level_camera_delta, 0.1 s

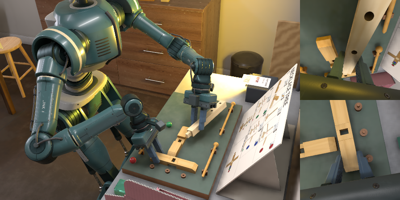R -22 808 802, 35 92 -17, -41 -1 -91, 29. L 122 774 909, -12 90 -43, 71 -22 -67, 23. Base. Camera 853, -4 58 81, 100 6 0

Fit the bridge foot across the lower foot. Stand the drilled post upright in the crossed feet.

R500500500500500500471 L498492507495512489477 B500500500
